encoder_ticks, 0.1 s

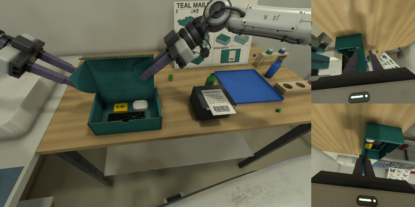R joints 104 55 -101 101 -47 50 -47, 500 -89 137, 14 75 -64, -98 18 0, 9. L joints 87 38 -75 65 -50 86 -73, 543 118 137, -14 -75 -65, 98 -19 0, 44. Torso joints 236. Base. Head -17 49. Camera 144 -23 402, 63 -19 -75, -29 -96 0
3235,2671,899,3197,1508,2618,1510,9,3037,2485,1195,2782,1478,3031,1222,44,236,0,0,2048,1853,2603

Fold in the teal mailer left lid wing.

3238,2672,894,3200,1500,2611,1522,5,3030,2487,1197,2838,1478,3003,1253,45,235,0,0,2048,1854,2603
